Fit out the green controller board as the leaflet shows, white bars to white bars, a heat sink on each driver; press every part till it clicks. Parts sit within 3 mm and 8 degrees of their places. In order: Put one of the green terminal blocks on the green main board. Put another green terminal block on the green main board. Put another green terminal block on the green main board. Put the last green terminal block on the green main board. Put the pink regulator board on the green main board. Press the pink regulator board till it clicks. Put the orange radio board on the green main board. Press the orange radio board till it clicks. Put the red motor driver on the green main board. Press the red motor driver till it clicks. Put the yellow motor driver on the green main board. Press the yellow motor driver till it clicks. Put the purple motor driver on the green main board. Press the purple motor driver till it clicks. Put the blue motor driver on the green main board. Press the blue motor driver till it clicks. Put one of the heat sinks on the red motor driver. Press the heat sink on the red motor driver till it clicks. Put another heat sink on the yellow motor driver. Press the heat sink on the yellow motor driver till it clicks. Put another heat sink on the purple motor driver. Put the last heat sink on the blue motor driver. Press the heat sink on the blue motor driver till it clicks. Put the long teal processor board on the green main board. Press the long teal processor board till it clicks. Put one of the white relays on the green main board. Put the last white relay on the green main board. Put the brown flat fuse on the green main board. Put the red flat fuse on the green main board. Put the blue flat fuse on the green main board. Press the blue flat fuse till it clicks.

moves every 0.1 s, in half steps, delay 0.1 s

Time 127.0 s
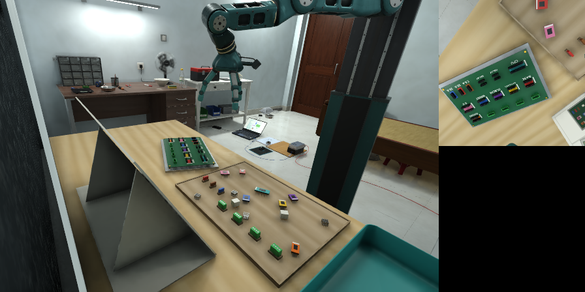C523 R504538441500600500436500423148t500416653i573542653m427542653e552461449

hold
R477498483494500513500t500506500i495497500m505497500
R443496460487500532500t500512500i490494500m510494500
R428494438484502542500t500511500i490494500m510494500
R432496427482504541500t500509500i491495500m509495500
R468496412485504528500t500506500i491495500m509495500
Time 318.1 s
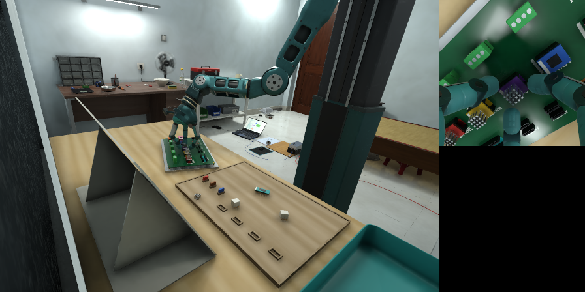C523 R468589458499600500581501559034t500476652i523513652m478513653e547522452

hold
Ri498499500
hold
R498488499t500502499i498499499m502499499
R500466496t500506498i493496497m507496497
R507456474500490500500t500502499i498499499m502499499
R518460438500474500500t500505499i494496498m506497498
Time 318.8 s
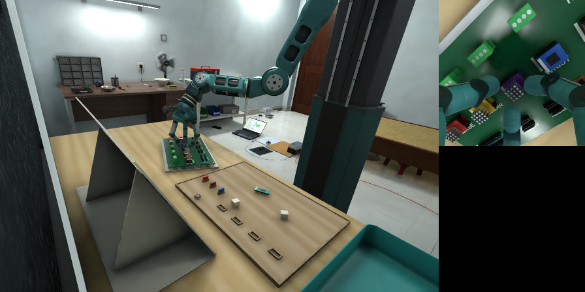C523 R468586457499600500581501559027t500478652i519511652m481511652e547522452

R523474406501462498500t500498501i502501501m497501501
R529490389501456498500t500502500i498499500m502499500
R532498381500454500500t500497501i503502502m497502502
R533502379498452499500
R530500380499452497500
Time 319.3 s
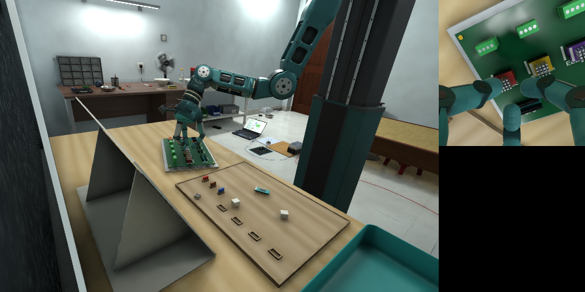C523 R475580433499600500557500582022t500480652i517510651m483510651e551524446

R530500380498452499500
R530500380498450499500
R533500379498452499500
R530506384498454499500
R527518397498458499500
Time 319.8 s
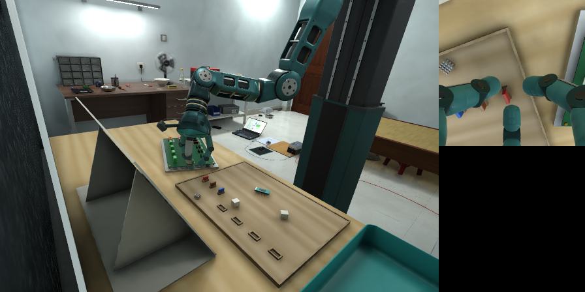C523 R483580401500600501515499599027t500478652i518511653m481511653e550523437

R521528421498468499500
R514538452497480501500
R504532479
R501516494
hold
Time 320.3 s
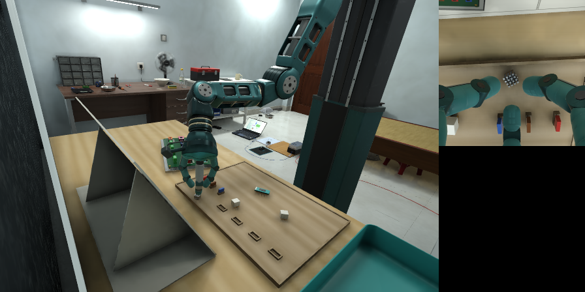C523 R488587383500600500490500600027t500478652i518511653m481511653e545520430

R500500500500500500500
hold
R500500500
R500506500
R497516501
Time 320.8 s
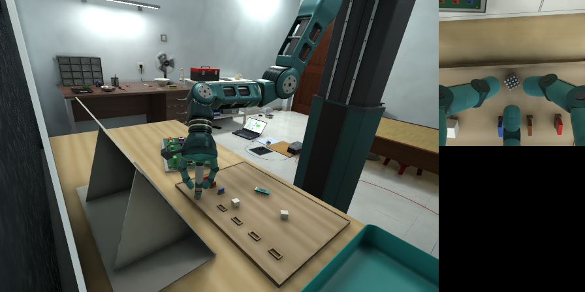C523 R488588383500600500490500600027t500478652i518511653m481511653e545520430

R497520501500502500500
R498522499
R500520500
R500514500
R500508500
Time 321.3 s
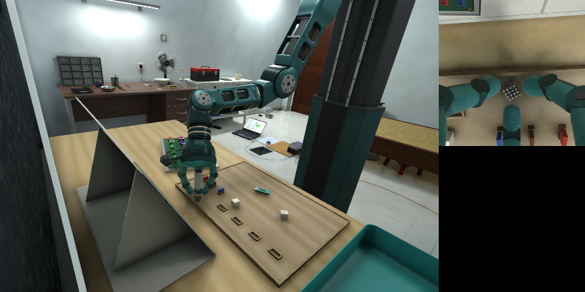C523 R488593383500600500491500600027t500478652i518511653m481511653e544520429

hold
hold
Rt500502500i497498500m503499500
Rt500508500i493496500m507496500
Rt500510500i495497500
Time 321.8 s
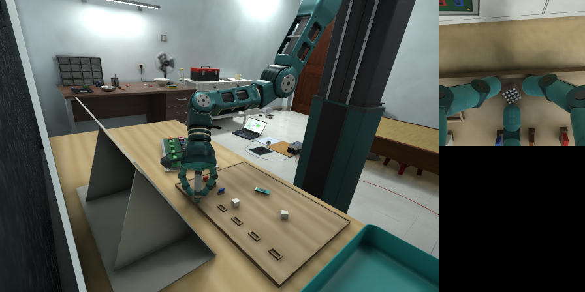C523 R488593383500600500491500600026t500479652i518510653m482511653e544519429

Rt500504501i495497500
Rt500500499i498499499m502499499
Rt500504497i493496496m508495496
Rt500510495i488493493m513492493
Rt500512494i486492491m516491490
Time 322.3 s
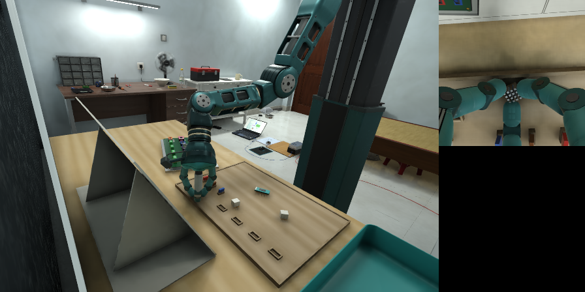C523 R488594383500600500491500600014t500484652i512507652m486508653e544519429

Rt500510496i489494494m513492493
Rt500508497i492495496m510494495
Rm510494494
Rt500508496
Rm510493494
